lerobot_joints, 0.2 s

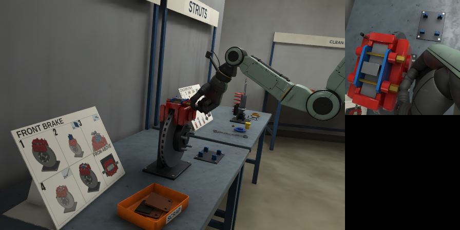R joints -14 17 100 3 -91 106, 665 198 1018, 33 72 -61, 28 -69 -67, 0, tips 22 47 128, 25 62 129, 8 52 82, -13 50 73. Torso joints 769. Base. Camera -88 1060 1241, 69 -69 -22, -69 -71 9
{"j1.pos": -14.4, "j2.pos": 17.1, "j3.pos": 100.5, "j4.pos": 3.0, "j5.pos": -90.7, "j6.pos": 105.8, "grip.pos": 0, "thumb_x.pos": 21.8, "thumb_y.pos": 46.6, "thumb_z.pos": 127.7, "index_x.pos": 25.4, "index_y.pos": 61.9, "index_z.pos": 129.1, "middle_x.pos": 8.3, "middle_y.pos": 52.3, "middle_z.pos": 82.5, "ring_x.pos": -13.4, "ring_y.pos": 49.6, "ring_z.pos": 73.4, "t1.pos": 769.0, "forward.pos": 0.0, "left.pos": 0.0, "turn_left.pos": 0.0}

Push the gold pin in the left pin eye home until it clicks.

{"j1.pos": -14.5, "j2.pos": 18.0, "j3.pos": 99.2, "j4.pos": 3.0, "j5.pos": -90.1, "j6.pos": 105.8, "grip.pos": 0, "thumb_x.pos": 21.9, "thumb_y.pos": 48.1, "thumb_z.pos": 127.1, "index_x.pos": 25.4, "index_y.pos": 61.2, "index_z.pos": 129.7, "middle_x.pos": 8.2, "middle_y.pos": 52.3, "middle_z.pos": 82.3, "ring_x.pos": -13.4, "ring_y.pos": 49.4, "ring_z.pos": 74.0, "t1.pos": 769.1, "forward.pos": -0.1, "left.pos": 0.0, "turn_left.pos": 0.0}
